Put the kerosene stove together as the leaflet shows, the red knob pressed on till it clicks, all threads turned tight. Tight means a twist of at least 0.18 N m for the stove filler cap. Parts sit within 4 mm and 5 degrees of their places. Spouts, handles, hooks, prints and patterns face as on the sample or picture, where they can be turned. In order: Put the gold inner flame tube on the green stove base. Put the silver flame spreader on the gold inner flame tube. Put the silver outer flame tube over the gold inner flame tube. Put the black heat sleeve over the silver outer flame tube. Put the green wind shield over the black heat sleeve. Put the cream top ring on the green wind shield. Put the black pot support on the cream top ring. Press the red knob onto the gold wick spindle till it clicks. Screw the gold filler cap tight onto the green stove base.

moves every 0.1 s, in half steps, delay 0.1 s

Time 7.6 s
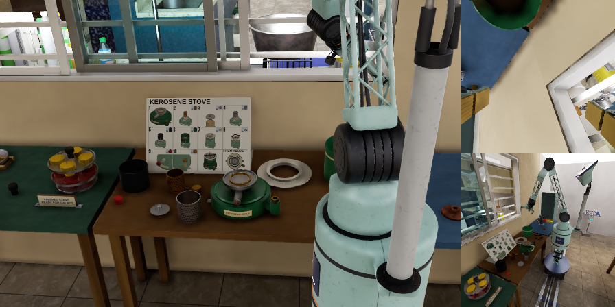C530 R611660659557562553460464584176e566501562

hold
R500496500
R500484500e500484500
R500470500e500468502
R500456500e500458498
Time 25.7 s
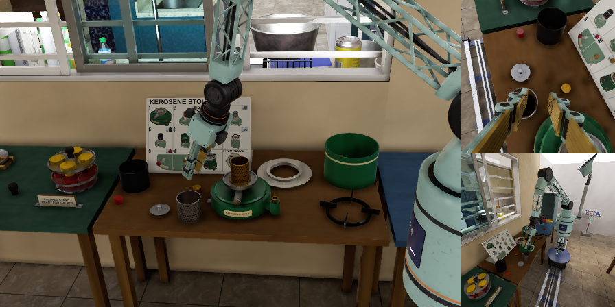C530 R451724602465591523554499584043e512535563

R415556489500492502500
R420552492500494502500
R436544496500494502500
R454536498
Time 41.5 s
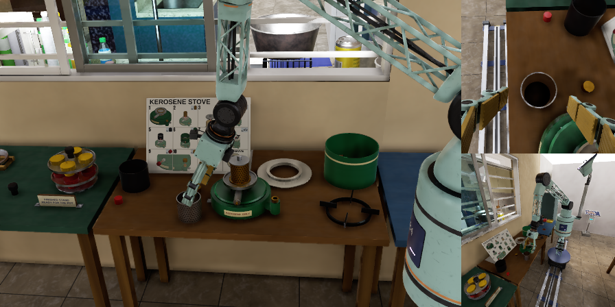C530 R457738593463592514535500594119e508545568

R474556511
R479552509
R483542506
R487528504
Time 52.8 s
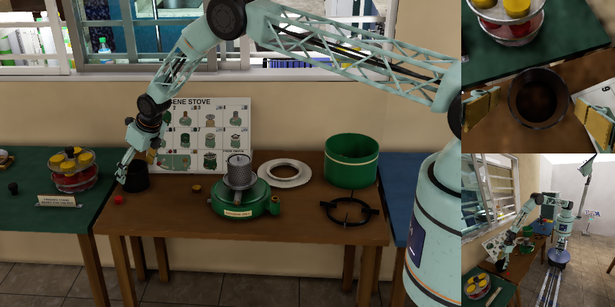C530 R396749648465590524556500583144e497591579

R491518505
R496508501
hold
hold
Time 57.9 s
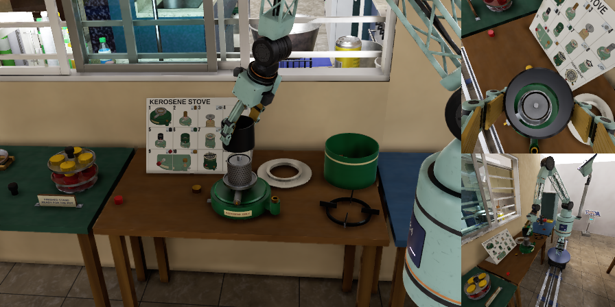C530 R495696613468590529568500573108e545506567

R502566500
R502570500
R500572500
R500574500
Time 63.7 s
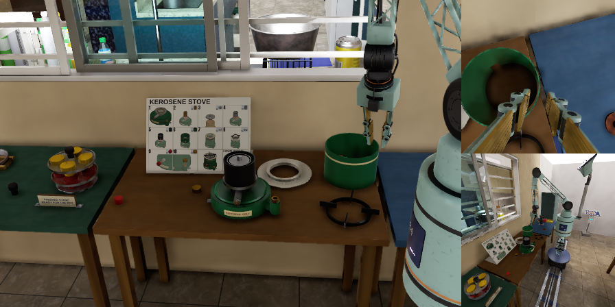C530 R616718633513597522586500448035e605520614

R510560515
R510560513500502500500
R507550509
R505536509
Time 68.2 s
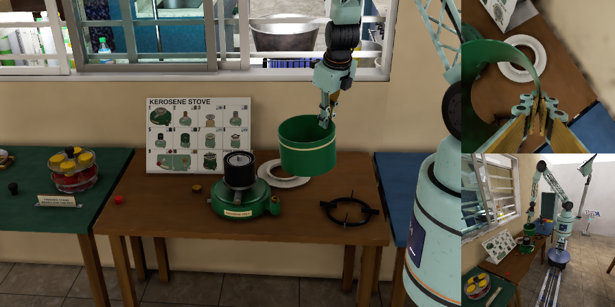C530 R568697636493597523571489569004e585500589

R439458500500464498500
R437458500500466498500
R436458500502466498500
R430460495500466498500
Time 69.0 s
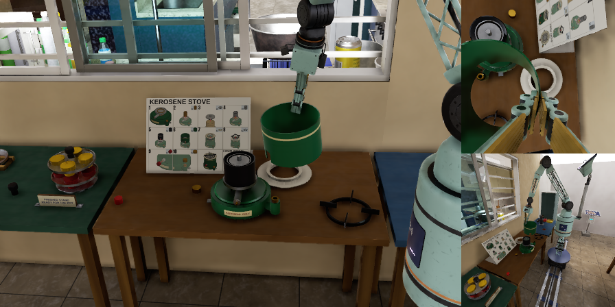C530 R542681636488598517524486596004e578493575

R426468496496464503500
R422470496497464504500
R422474496497464504500
R418482495496464503500
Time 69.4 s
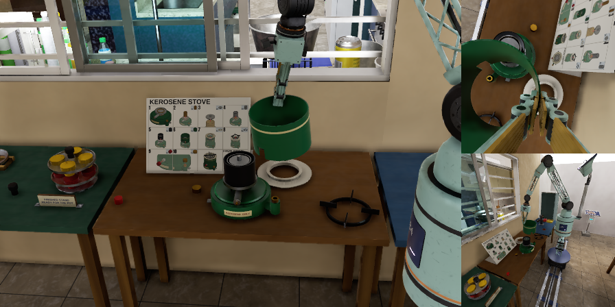C530 R526675635485598512496488599004e573493572

R416488495493464505500
R414494495493466505500
R412502495491466507500
R410514494491464507500
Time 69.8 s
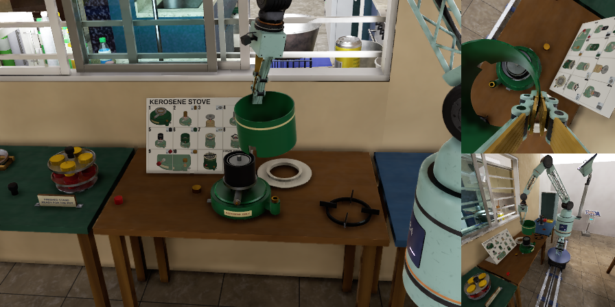C530 R507672634482598503469492595004e565498574

R410524494491466507500
R414536493491468507500
R422546494491472507500
R442556494491480507500
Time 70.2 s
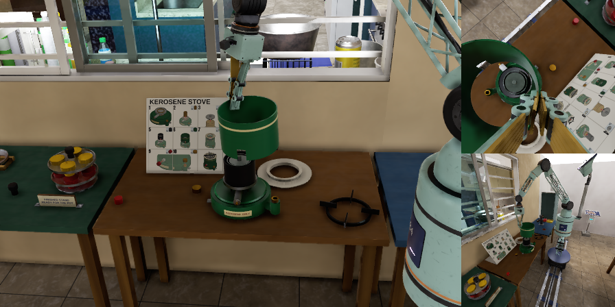C530 R488679632482598491446497584004e553510580

R464562495493488507500
R484568500497494506500
R496570501
R502570500
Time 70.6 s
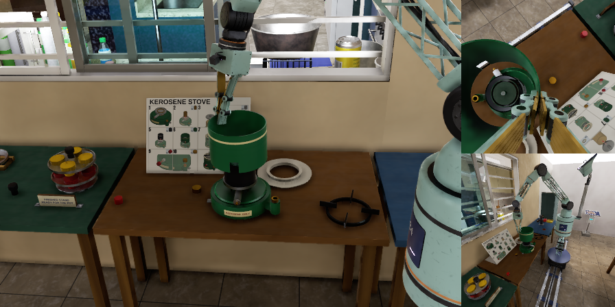C530 R480693632479597486438498579004e546521587

R504568501
R502558500
R502546500
R502526500
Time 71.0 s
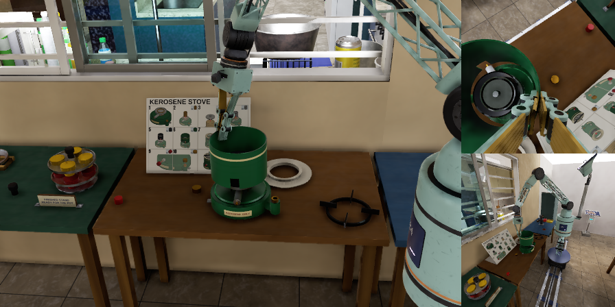C530 R480707632478597486439498579004e542529592

R502514500
hold
hold
hold
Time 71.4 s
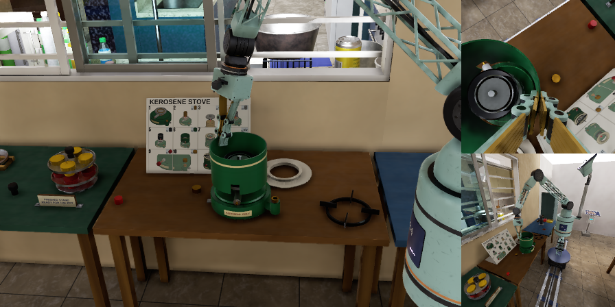C530 R481710632479597487439497579004e542530592

R500498498
R500500498496498497500
R500502498
R500506498498496500500
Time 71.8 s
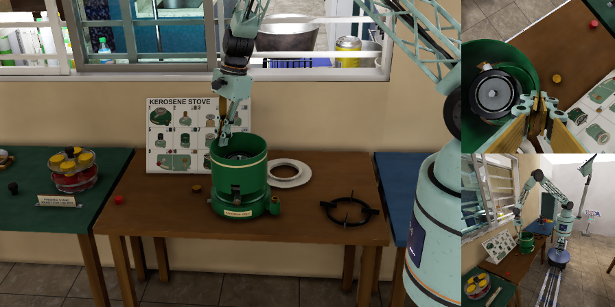C530 R481710632480597485438499579004e541531593

R500512498
R500518500
R500522500
R500522500496500497500
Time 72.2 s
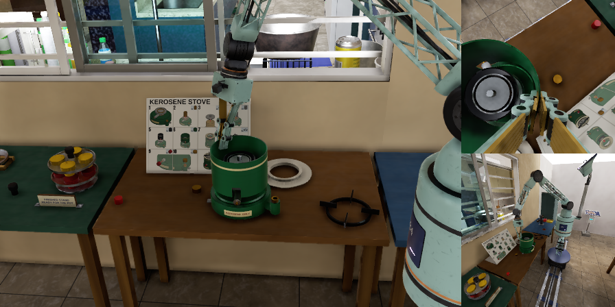C530 R480714631479597486437498578004e540534594

R502524500
R502526500
R500524498
R500518498
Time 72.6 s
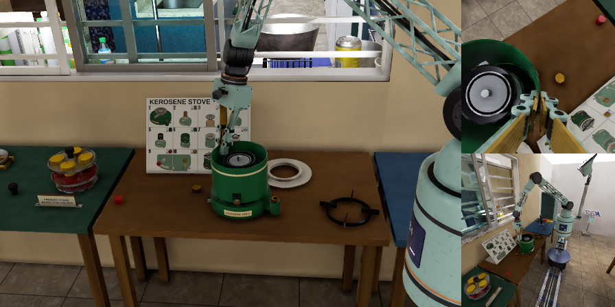C530 R481720631479597485437499578004e539538596

R500510500
R500504500
hold
hold
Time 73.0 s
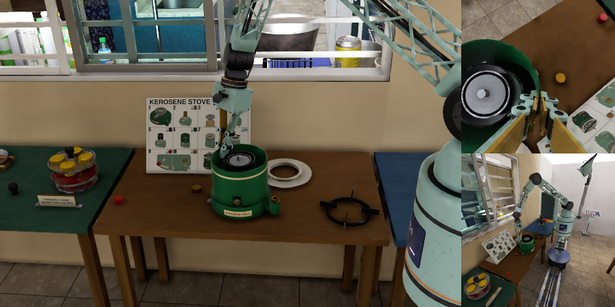C530 R481722631479597485437499578004e538540597

R500502498500498500514
hold
R502502500
hold
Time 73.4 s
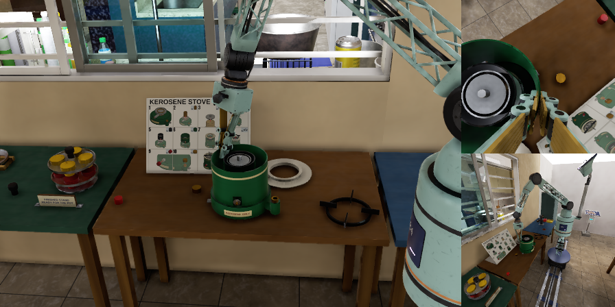C530 R481722631479597485436498577017e538540597

R500500500
hold
R500498500
R502494500
R502482502
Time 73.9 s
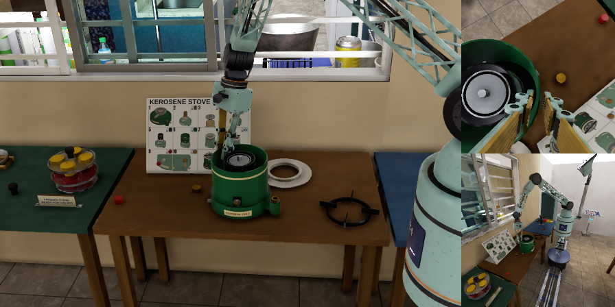C530 R481721631480597485436499577020e538539597

R503468504
R509454507500502500500
R515446510500504498500
R524446519503510496500
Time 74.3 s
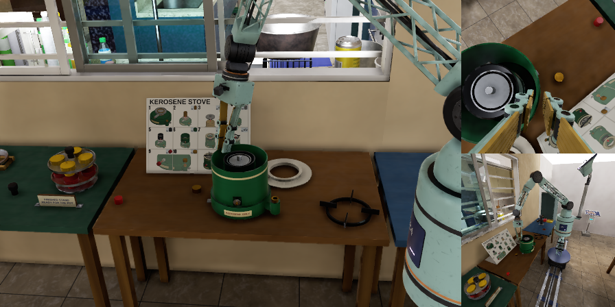C530 R483712633479597486438498578020e542532594

R537452529503516492500
R547458538505524491540
R553460543508530489540
R555458541509532489540
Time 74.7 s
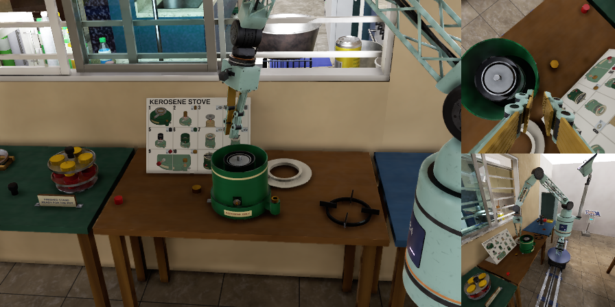C530 R492702641483598493452498588022e549523592

R557460540511534489540
R558464536511534491540
R560472534513534492540
R563484530511534491540
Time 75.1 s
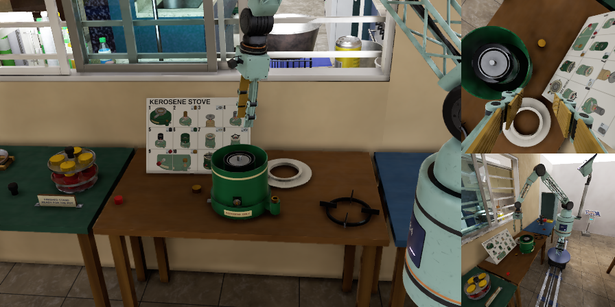C530 R505694649487599505476492597077e557515589

R561498524511534493540
R562516520509536495540
R561532512508536497540
R558544508506536499539
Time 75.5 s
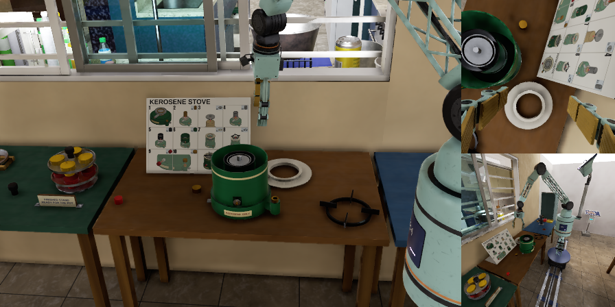C530 R518697653491599514502486599135e561513590

R550552501506536503500
R546558500503534506500
R541558497503532508500
R537558495503534510500
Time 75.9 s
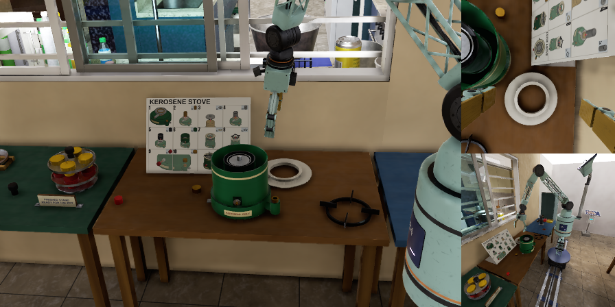C530 R529709653491598519529485595159e562519596

R533558494502534512500
R531556496500532514500
R529554496502532516500
R525554491502532516500
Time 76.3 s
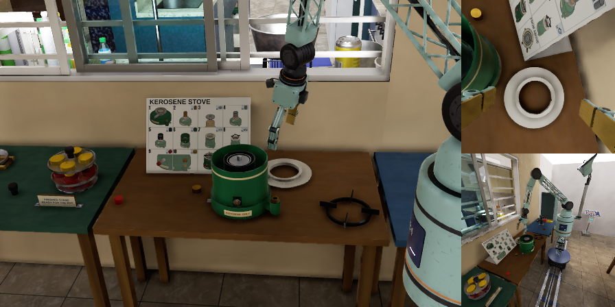C530 R535721652485596523553489584159e564527604

R525554495502530518500
R521554495502528518500
R519550494502528518500
R514546498502524514500
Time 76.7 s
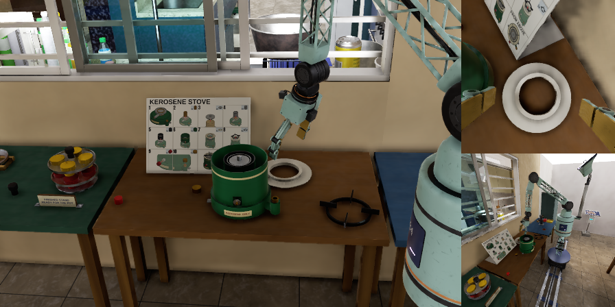C530 R540733651478593528572496569159e566537613

R510542499503516510500
R504530503501510506500
R502518502
R498508502
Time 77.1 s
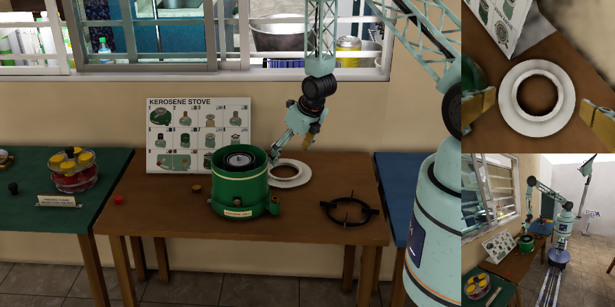C530 R541740651475592531578500563159e566544618

hold
R500500500500500500500
hold
hold
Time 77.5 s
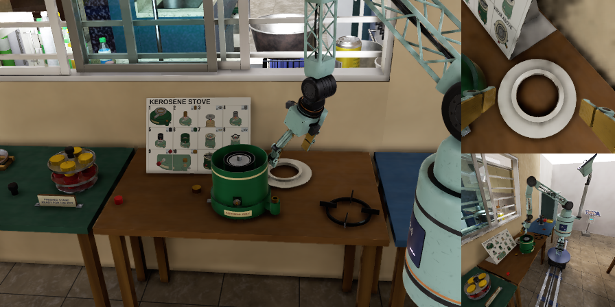C530 R541740651475592531578500563159e565545618

R497506504
R497512506
R493528509
R488542515502500502500
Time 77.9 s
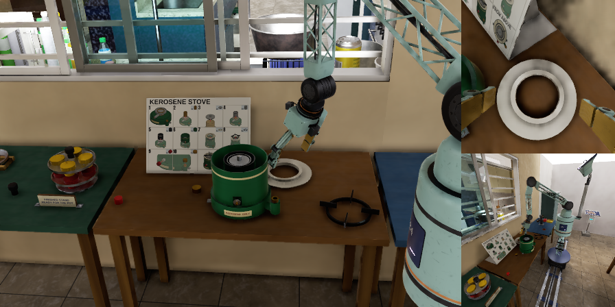C530 R540743652475592531578500563159e565548619

R486552518
R487550519
R488540513
R491530509
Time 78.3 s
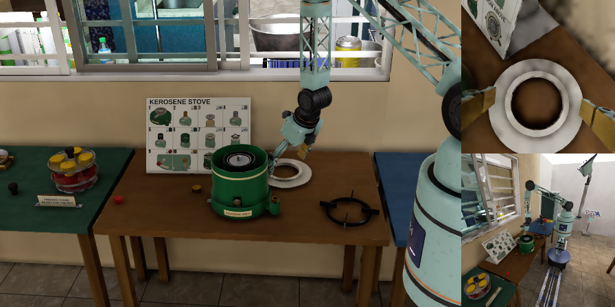C530 R537754656475592531578500563159e562558624

R495516505
R497508504
hold
hold
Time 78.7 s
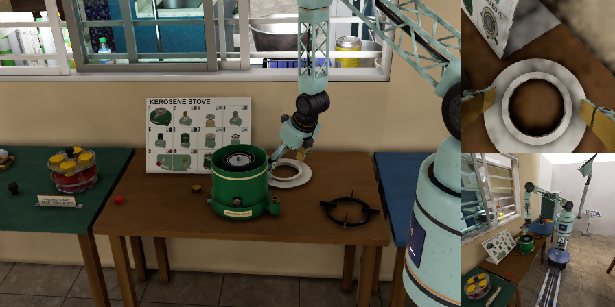C530 R537756657475592531578500563159e561561624

R500500500500500500469
R500500500
hold
hold
hold
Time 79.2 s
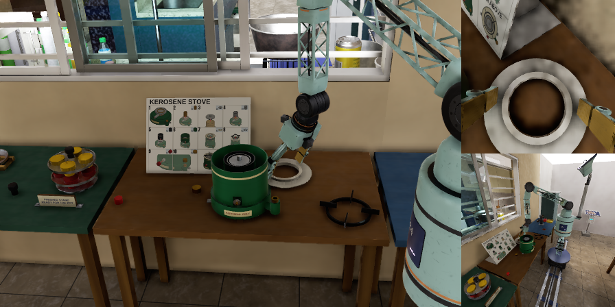C530 R537756657475592531578500563140e561561624

hold
hold
hold
R500496500
R500488500
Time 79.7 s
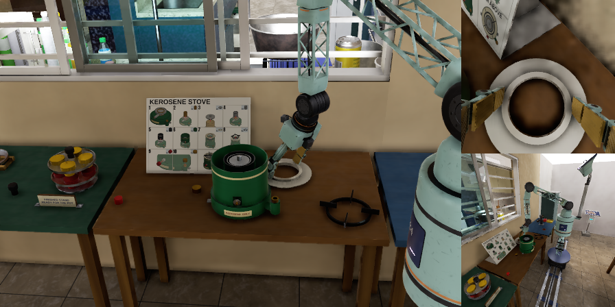C530 R537756657475592531578500563133e561561624

R502470498
R503450496
R505426493
R508410489
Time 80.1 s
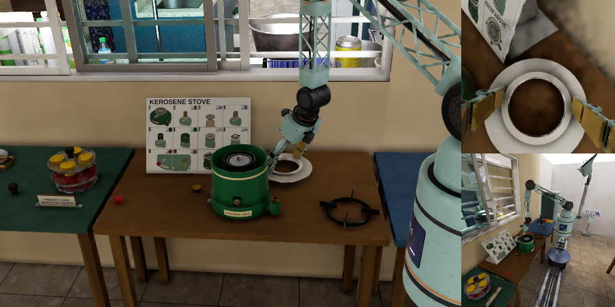C530 R537746656474591532578500563133e563551620

R508398485
R504394482
R499394478498498498500
R491394473
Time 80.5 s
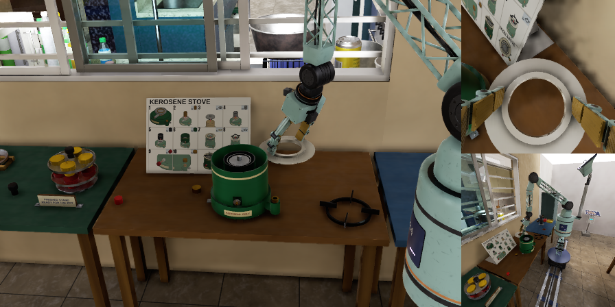C530 R538723652475591532578500563133e568529609

R481400463498496500500
R467408457
R450428449498496500500
R435446443498494500500
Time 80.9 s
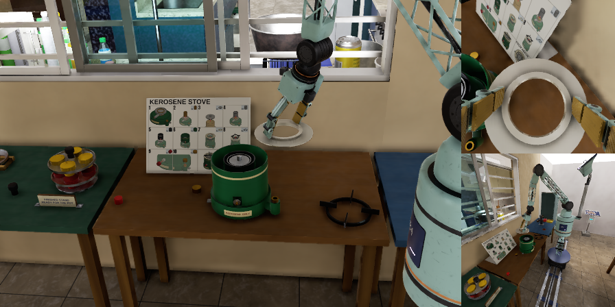C530 R532703643474592530576500565133e568511592

R423468440500494500500
R416488437500492502500
R412504436500490502500
R412514436500490502500
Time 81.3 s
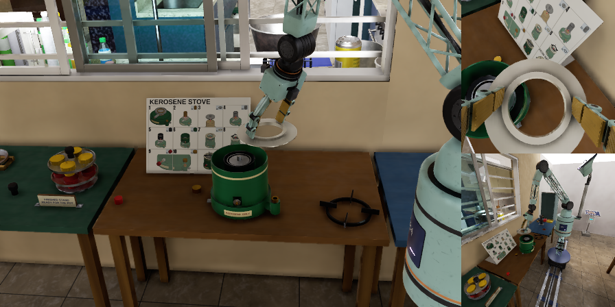C530 R514700629474592530573499568133e556508580

R414514436498490502500
R421512441498492502500
R438510452497492504500
R457506462499494504500
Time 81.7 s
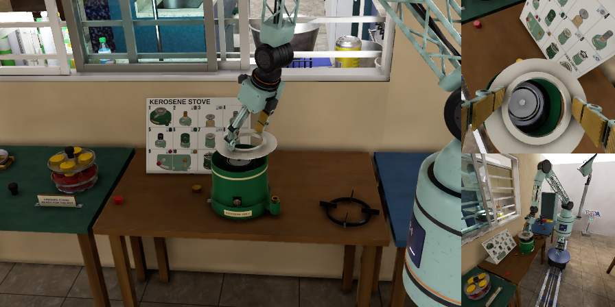C530 R497702616472592528569499572133e543510572

R476504481
R491502493
R498502500
hold
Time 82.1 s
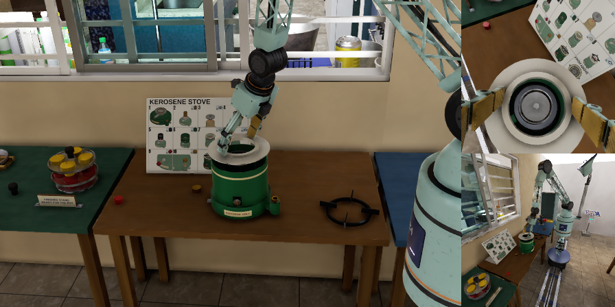C530 R494703614471592527568500573133e541511571

R500500500500498500500
hold
hold
R500502500
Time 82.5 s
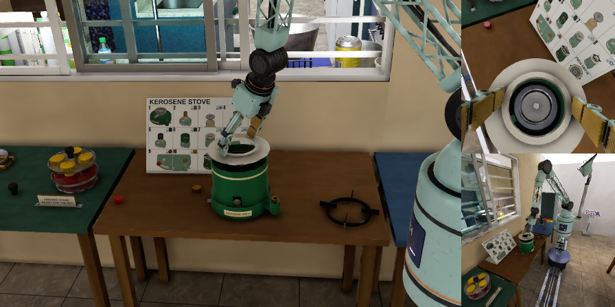C530 R494703614470592527567500574133e541511571

R500506500
R500514498
R500522498
R500526500
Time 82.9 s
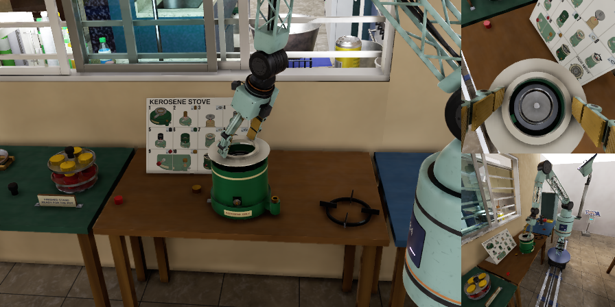C530 R494706613470592527568500574133e539514572

R500524500
R502520500
R502516500
R500510500
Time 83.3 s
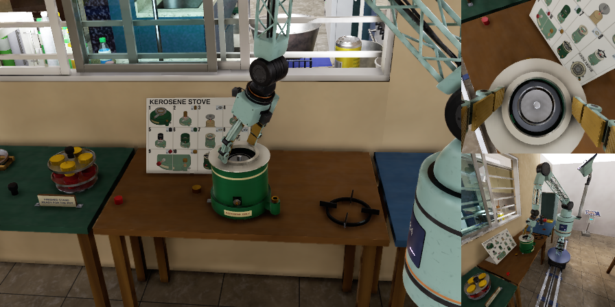C530 R494711614470592527567500574133e537518575

R498504500
hold
R500502500
hold
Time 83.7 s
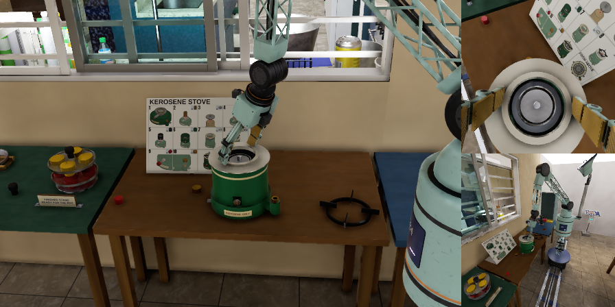C530 R494712613470592527567500574133e536518575

hold
R500502500500500500525
hold
hold
hold
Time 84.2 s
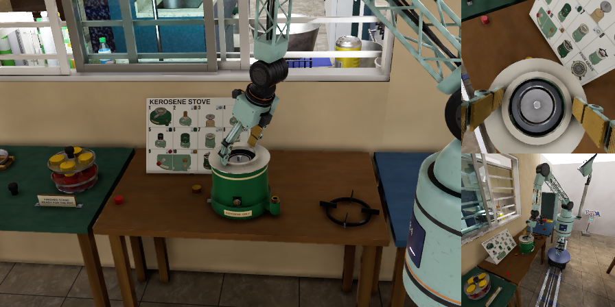C530 R494712613470592527567500574149e536519575

hold
hold
R500498500
R500496500
R502490498
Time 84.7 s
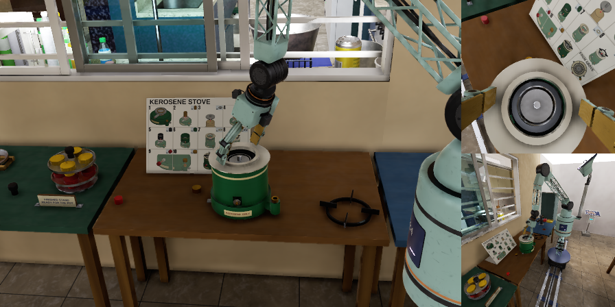C530 R494712614470592527567500574158e536518575

R511478495
R523466491500498498500
R544464486501494496500
R565470482501490494460
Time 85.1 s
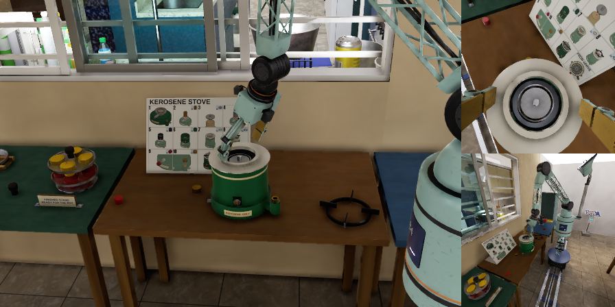C530 R498706612471592527567499575158e542512572

R587486479499486492460
R600500479499484490460
R604518477497484490460
R602530477495486489460
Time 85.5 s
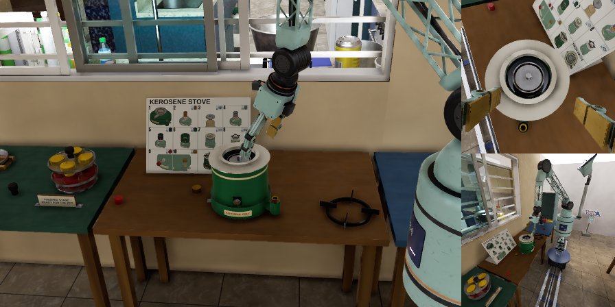C530 R517704607473593524558495582128e551508577

R602542479494486487460
R600546479492486487460
R598552478491488489460
R598554478491488489460
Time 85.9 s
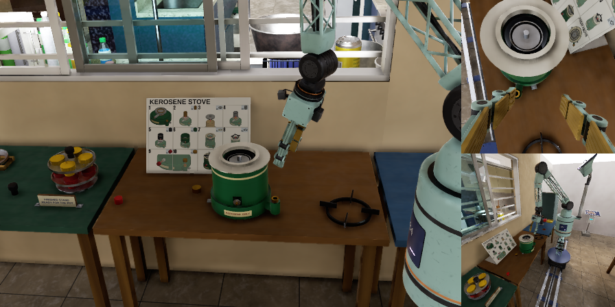C530 R539712602477596518548495588077e559515591

R593556480491488489461
R593556480491490489500
R591556482493490489500
R589554479493490489500
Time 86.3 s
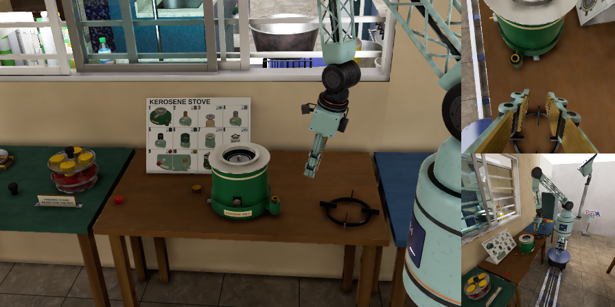C530 R559725598481598510539498592031e568527607

R577550482493492491500
R558544487495494493500
R535534493
R514522498499498496500
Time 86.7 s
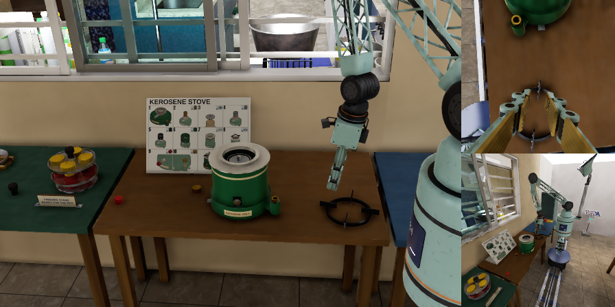C530 R575735594485599505534500594031e576539619

R504510501
hold
hold
R500500500
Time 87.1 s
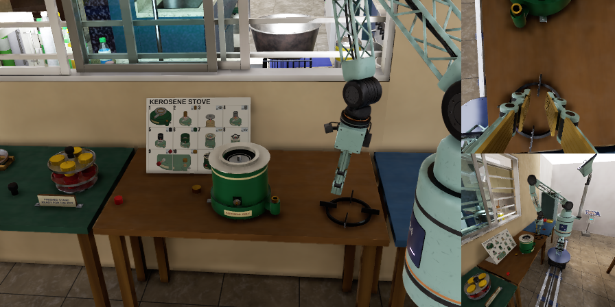C530 R576737594486599505533500594031e576540620

R500502500
R500506500
R498512502
R498530502
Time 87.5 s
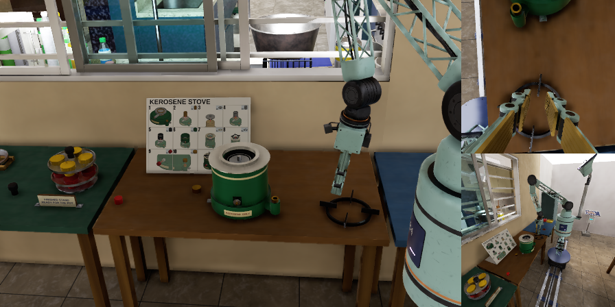C530 R576738594486599505533500594031e575541620

R498546502
R496556503
R494554503
R496544501
